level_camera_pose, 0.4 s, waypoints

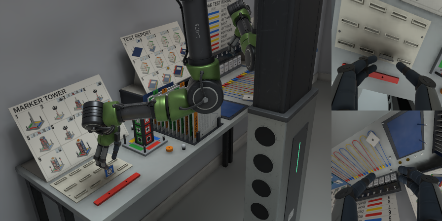R 329 452 1601, -15 95 27, -87 0 -49, 50, tips 0 -34 145, 12 33 146, -12 33 146. L -245 649 989, -14 99 10, 47 -2 88, 42, tips 0 30 146, 12 -29 147, -12 -29 147. Base. Camera 715, -3 43 90, 100 6 0
R582613650485595527413500451050t500500500i500500500m500500500 L439662497486599510547498588042t500500500i500500500m500500500 B500500500

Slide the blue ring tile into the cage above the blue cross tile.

R582613650485595527413500451049 L439670497486598510547498588042
